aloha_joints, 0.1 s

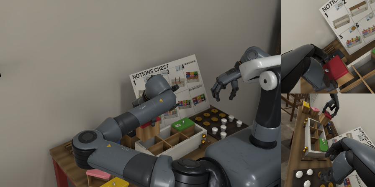R joints 11 82 8 110 112 -80 -35, 496 -351 209, 0 2 -100, 48 88 2, 43, tips 17 17 124, 26 77 125, 6 77 124, -13 40 67. L joints 77 50 -66 118 58 -89 88, 560 19 193, -8 -5 -100, -99 -8 8, 52, tips 16 -11 124, 26 -79 125, 6 -80 124, -13 -42 58. Torso joints 591. Base. Camera -333 623 936, 73 -47 -50, -54 -84 0
[1.337, 0.881, -1.148, 2.058, 1.009, -1.552, 1.528, 0.54, 0.016, -0.011, 0.124, 0.026, -0.079, 0.125, 0.006, -0.080, 0.124, -0.013, -0.042, 0.058, 0.194, 1.425, 0.147, 1.928, 1.953, -1.397, -0.615, 0.45, 0.017, 0.017, 0.124, 0.026, 0.077, 0.125, 0.006, 0.077, 0.124, -0.013, 0.040, 0.067, 0.591, 0.000, 0.000, 0.000]

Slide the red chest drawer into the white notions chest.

[1.323, 0.841, -1.174, 2.045, 0.971, -1.543, 1.558, 0.39, 0.017, -0.019, 0.124, 0.027, -0.076, 0.124, 0.006, -0.077, 0.124, -0.013, -0.041, 0.059, 0.194, 1.425, 0.147, 1.930, 1.953, -1.397, -0.613, 0.45, 0.017, 0.016, 0.123, 0.026, 0.077, 0.125, 0.006, 0.076, 0.125, -0.013, 0.040, 0.066, 0.591, 0.000, 0.000, 0.000]
